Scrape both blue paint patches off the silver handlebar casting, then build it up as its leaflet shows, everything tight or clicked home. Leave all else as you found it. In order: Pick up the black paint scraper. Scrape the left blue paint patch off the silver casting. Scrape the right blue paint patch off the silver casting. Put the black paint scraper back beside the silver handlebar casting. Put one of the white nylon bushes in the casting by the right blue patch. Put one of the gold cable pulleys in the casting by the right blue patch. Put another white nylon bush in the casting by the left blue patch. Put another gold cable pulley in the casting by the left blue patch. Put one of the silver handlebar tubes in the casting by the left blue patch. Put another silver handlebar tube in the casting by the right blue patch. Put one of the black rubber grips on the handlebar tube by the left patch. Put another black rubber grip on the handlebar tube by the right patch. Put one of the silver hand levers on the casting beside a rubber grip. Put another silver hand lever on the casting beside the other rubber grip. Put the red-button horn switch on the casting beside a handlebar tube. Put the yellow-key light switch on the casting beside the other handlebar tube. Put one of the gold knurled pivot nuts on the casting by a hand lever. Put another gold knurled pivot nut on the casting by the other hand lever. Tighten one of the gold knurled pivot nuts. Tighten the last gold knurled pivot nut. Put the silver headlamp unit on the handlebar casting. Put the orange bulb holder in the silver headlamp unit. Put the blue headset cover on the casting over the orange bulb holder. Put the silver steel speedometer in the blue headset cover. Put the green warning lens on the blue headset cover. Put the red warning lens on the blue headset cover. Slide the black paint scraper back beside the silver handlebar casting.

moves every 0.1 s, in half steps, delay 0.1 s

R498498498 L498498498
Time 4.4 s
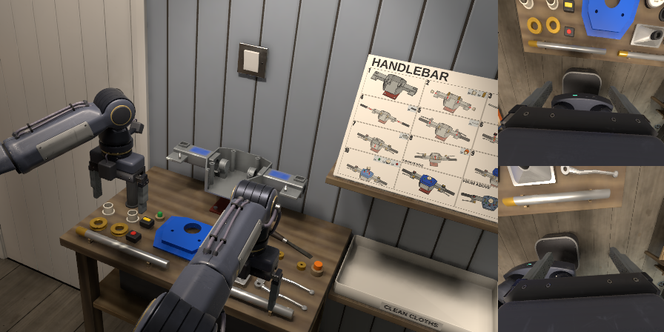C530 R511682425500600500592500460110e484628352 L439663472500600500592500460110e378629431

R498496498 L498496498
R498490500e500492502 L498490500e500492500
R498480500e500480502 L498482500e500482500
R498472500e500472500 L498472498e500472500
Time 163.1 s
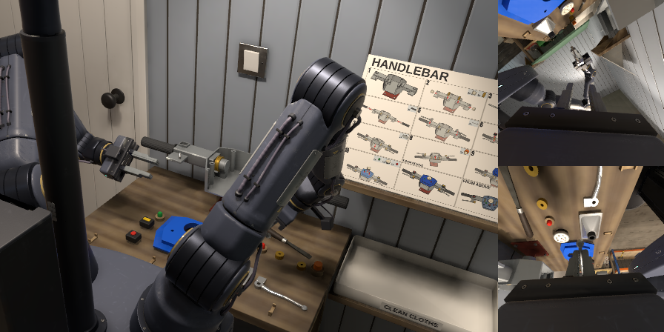C530 R518680481446581524460501408006e536570422 L452663512591500459532438572030e380594507

R392470561547490544500
R394478562545490540500
R394486562542490537500
R396494562540492533500
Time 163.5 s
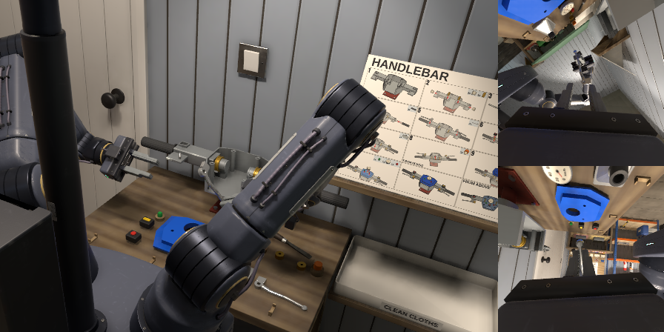C530 R492672497419543540466522409006e550585430 L452663512591500459532438572030e380593507

R398498558541492529500
R398500558541492527500
R405504553539492523500
R416506546534494520500e493606570
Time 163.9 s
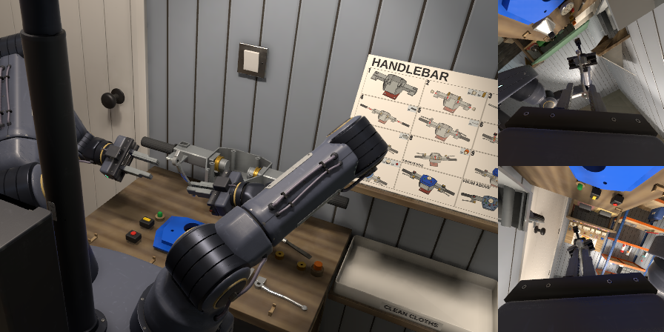C530 R470672510410512542466542416006e556609446 L452663512591500459532438572030e380593507

R448504526521496513500
hold
R498500498
hold
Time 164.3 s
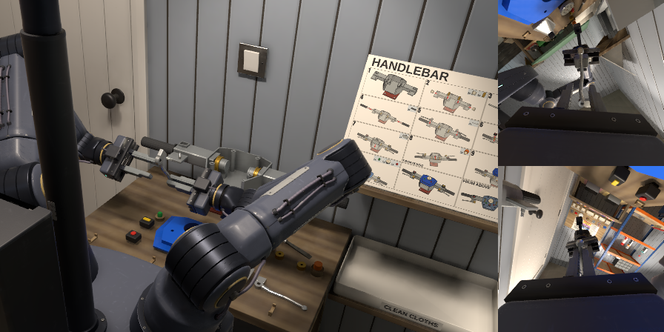C530 R461672515409500541465550421006e555617451 L452663513591500459532438572030e380593507

R498500498
hold
L509498493
L526498487
L536496482
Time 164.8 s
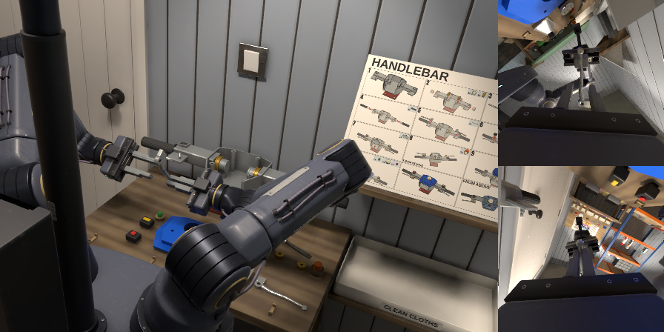C530 R461672515409500541465549421006e555617451 L454663512591500459532438572030e381593507

L541496481500498502500
L532498484
L517498490
L507498495
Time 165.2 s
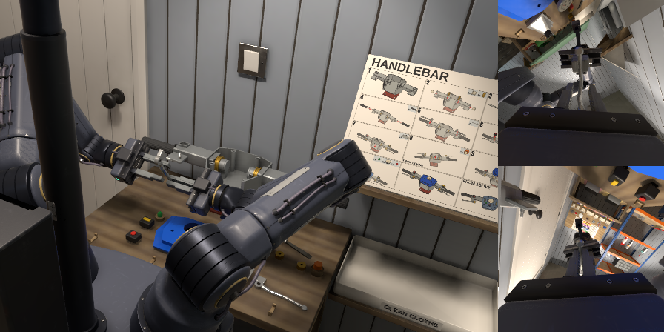C530 R461672515409500541465549421006e555617451 L461663509591500459532439572030e383593507

hold
hold
L498500498500500500470
hold
L500498498
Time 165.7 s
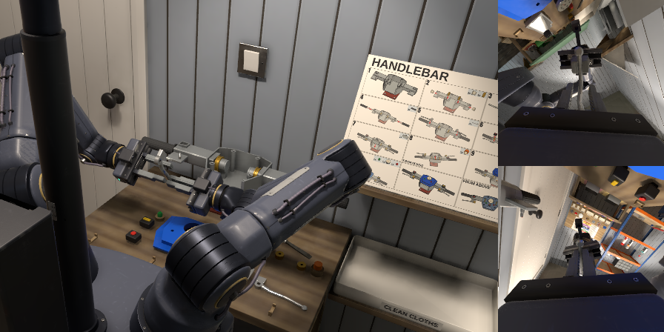C530 R461672515409500541465549421006e555617451 L462663508591500459532439572030e383593507

hold
hold
hold
hold
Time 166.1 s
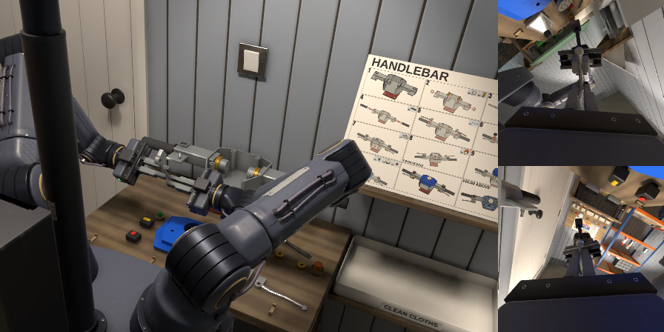C530 R461672515409500541464549421006e555617451 L462663508591501459533439572008e383593507

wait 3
R500500498502500500522
hold
R500500498500500500500
hold
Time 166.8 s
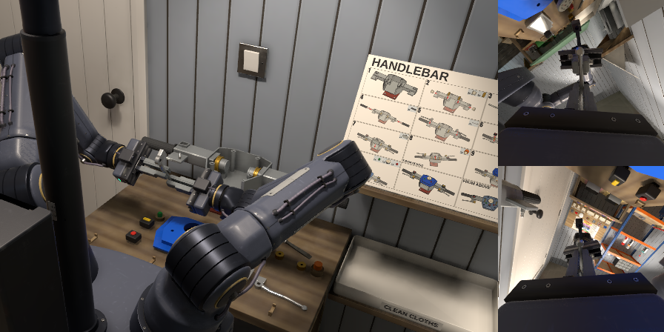C530 R461672515409500541464549421007e555618451 L462663508591501459533439572007e383592507

hold
hold
R515498490
R543498477500500498500
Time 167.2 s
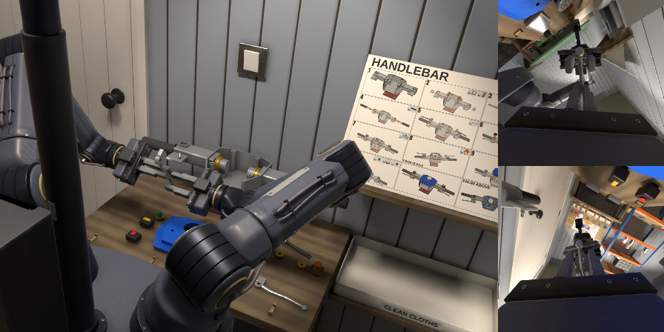C530 R461673515409500541464549421028e555617450 L462663508591500459532439572007e383593507

R565500466489502491500
R574506457474504479500
R581510443463504469503 L491486505501494512500
R585514434458506465500 L475464519500486536500
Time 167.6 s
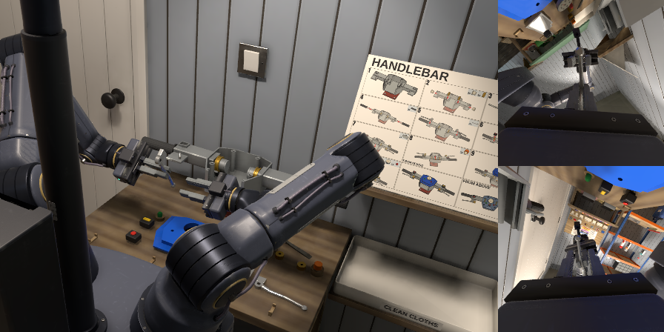C530 R474673508410511542467545417028e557607443 L462663508591500459532439572007e383593507

R587514428456506460500 L466452532499480554500
R588518426459508459500 L465454540500480563500
R590522426457508456500 L466462546500480564500
R592528423455510452500 L469470553502480565500
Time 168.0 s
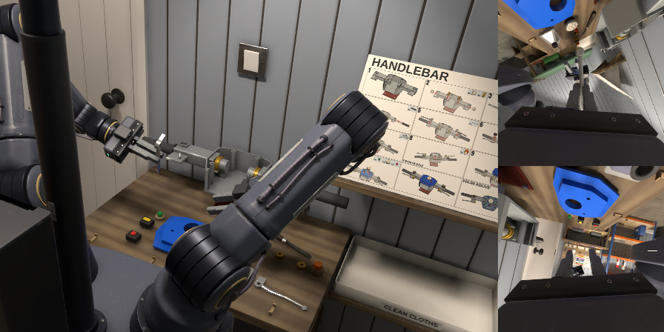C530 R493677493421548537472526407031e548583429 L455655515590533471543453577007e383573489

R588534424458510450500 L475486553502480563500
R592540423458512447500 L478496562502480567500
R590548426460514447500 L486512567504482565500
R589554428464514445500 L492524578506482565500
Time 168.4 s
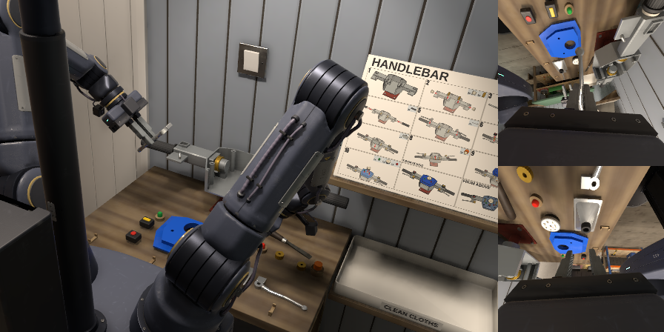C530 R515685475452586520468504405031e532568423 L449651529562577485549477584007e390564477

R580556435470512446500 L497536586506482563500
R569558446476512451500 L503548593509484560500
R553558460483510458500 L505554587508486551500
R533558476490508469500 L505552571507486541500
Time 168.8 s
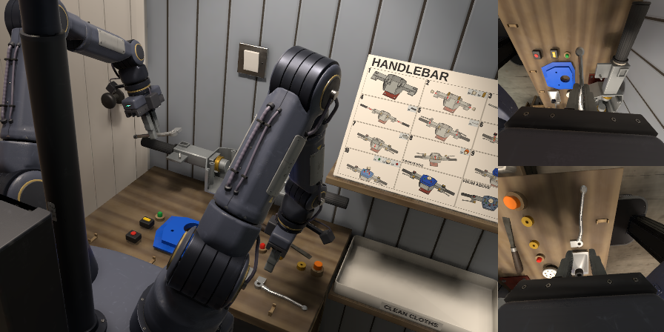C530 R532698462488599504459498409031e523568434 L449660549522597495544494589007e411570488

R516544488494504479500 L502550547506490531500
L499556524503494523500
L497544508503496512500
L498520498
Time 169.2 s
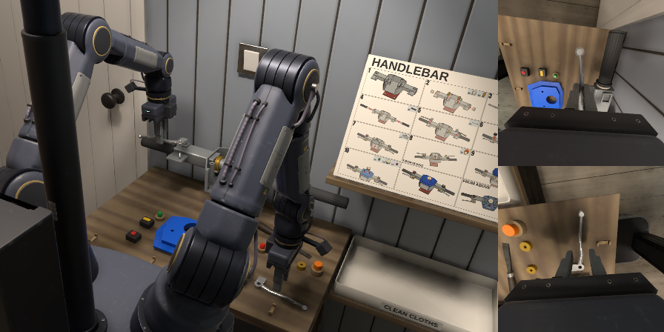C530 R535705460500600500456500410031e520572442 L450671559501600499539500592007e422578493

L499504496
hold
hold
hold
R498518498
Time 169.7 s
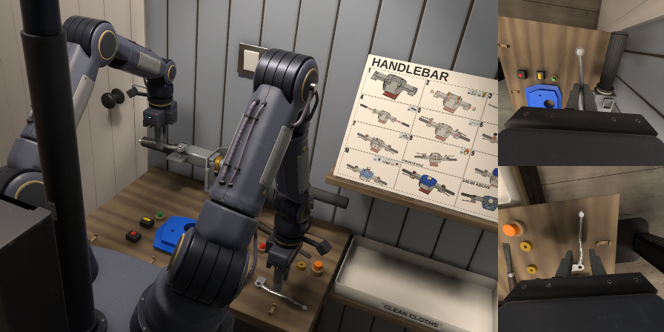C530 R535705460500600500456500410031e520572442 L450672559501600500538500592007e423578493

R498538498
R500546498
R500540500
R500526500 L498498498
